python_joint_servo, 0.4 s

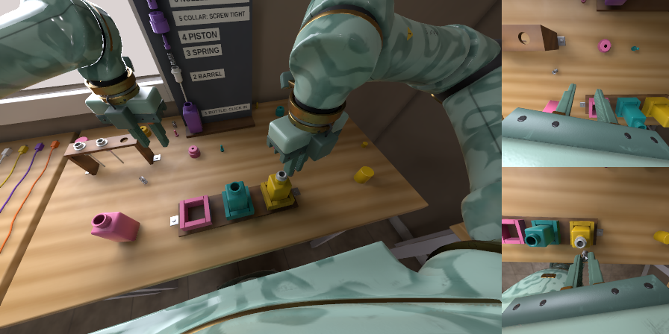R joints 100 42 -71 138 -122 129 37, 323 -149 170, 0 -1 -100, 25 -97 1, 12. L joints 103 34 -83 103 137 -121 -83, 482 132 157, 0 -1 -100, -24 -97 1, 35. Torso joints 281. Base. Camera 159 -18 445, 55 -14 -82, -25 -97 0
right.servo_j([1.746, 0.729, -1.248, 2.404, -2.125, 2.247, 0.649])
right.gripper.move(0.012)
left.servo_j([1.803, 0.590, -1.441, 1.799, 2.384, -2.110, -1.440])
left.gripper.move(0.035)
torso.move(0.281)
base.move(0.000, 0.000, 0.000)

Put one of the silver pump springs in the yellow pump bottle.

right.servo_j([1.745, 0.726, -1.250, 2.405, -2.127, 2.245, 0.651])
right.gripper.move(0.009)
left.servo_j([1.751, 0.738, -1.377, 1.618, 2.365, -2.199, -1.723])
